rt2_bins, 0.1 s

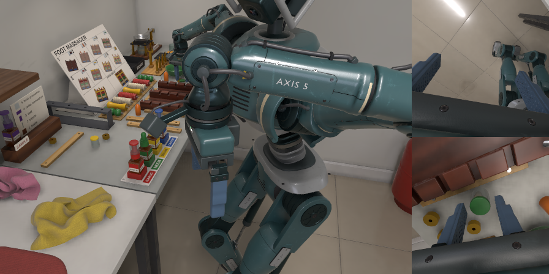R 120 -780 47, -1 1 -100, 80 -60 -1, 43. L 305 396 373, 0 0 -100, 0 -100 0, 110. Base. Camera 423 839 753, -21 -82 -53, -97 25 1

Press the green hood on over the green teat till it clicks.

0 128 128 126 128 128 128 156 128 128 128 128 128 128 0 128 128 128
